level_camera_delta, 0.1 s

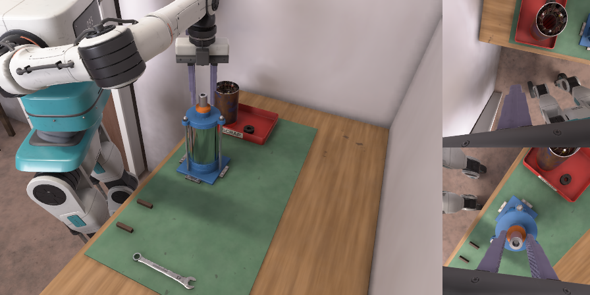R -39 478 758, 0 100 0, 100 0 5, 40. L -104 435 1139, 0 100 0, -9 0 -100, 0. Base. Camera 737, 2 65 76, 100 -2 0

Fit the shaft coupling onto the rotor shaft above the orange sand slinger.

R500484500500500500500 B500500500
